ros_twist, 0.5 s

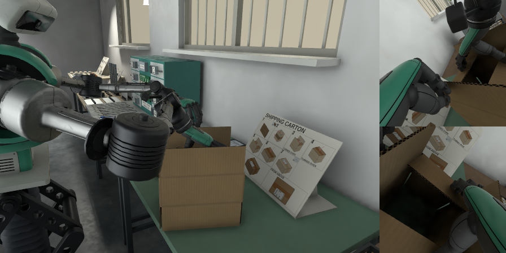R 497 -180 202, -2 -1 -100, 93 -36 -1, 96, tips 15 -36 106, 21 130 107, 4 130 108, -12 131 104, -30 124 85. L 544 -46 277, 19 -46 -87, -34 80 -50, 0, tips 13 -37 124, 21 -50 126, 4 -51 126, -12 -51 122, -28 -53 109. Base. Camera 104 -823 574, 46 83 -31, 88 -48 1

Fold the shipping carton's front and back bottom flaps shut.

right_twist: {linear: {x: -0.001, y: 0.000, z: -0.089}, angular: {x: 0.00, y: 0.00, z: 0.00}}
right_gripper: {position: 0.096}
right_thumb: {thumb_x: 0.000, thumb_y: 0.000, thumb_z: 0.000}
right_index: {index_x: 0.000, index_y: 0.000, index_z: 0.000}
right_middle: {middle_x: 0.000, middle_y: 0.000, middle_z: 0.000}
right_ring: {ring_x: 0.000, ring_y: 0.000, ring_z: 0.000}
right_little: {little_x: 0.000, little_y: 0.000, little_z: 0.000}
left_twist: {linear: {x: -0.012, y: -0.029, z: -0.011}, angular: {x: 0.02, y: 0.00, z: 0.00}}
left_gripper: {position: 0.000}
left_thumb: {thumb_x: 0.006, thumb_y: -0.050, thumb_z: -0.021}
left_index: {index_x: -0.004, index_y: 0.025, index_z: -0.012}
left_middle: {middle_x: 0.001, middle_y: 0.014, middle_z: -0.007}
left_ring: {ring_x: 0.000, ring_y: 0.000, ring_z: 0.000}
left_little: {little_x: 0.000, little_y: 0.000, little_z: 0.000}
cmd_vel: {linear: {x: 0.000, y: 0.000}, angular: {z: 0.000}}
